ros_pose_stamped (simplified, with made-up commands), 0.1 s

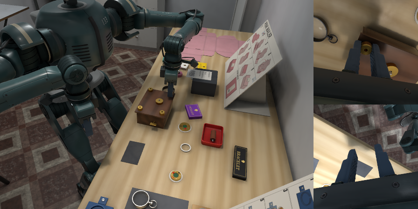R 321 -215 133, 0 0 -100, -94 33 0, 31. L 364 164 83, -1 0 -100, 53 -85 0, 18. Base. Camera 804 -472 646, -48 60 -63, 77 64 2
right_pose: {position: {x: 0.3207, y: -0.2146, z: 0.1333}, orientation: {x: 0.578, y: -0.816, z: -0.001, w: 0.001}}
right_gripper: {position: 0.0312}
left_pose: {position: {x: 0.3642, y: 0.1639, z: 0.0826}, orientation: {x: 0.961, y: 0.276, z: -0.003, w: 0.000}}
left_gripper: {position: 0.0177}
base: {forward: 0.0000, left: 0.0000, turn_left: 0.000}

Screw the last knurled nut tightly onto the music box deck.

right_pose: {position: {x: 0.3209, y: -0.2146, z: 0.1332}, orientation: {x: 0.578, y: -0.816, z: -0.001, w: 0.001}}
left_pose: {position: {x: 0.3645, y: 0.1630, z: 0.0826}, orientation: {x: 1.000, y: 0.009, z: -0.003, w: 0.003}}
left_gripper: {position: 0.0087}
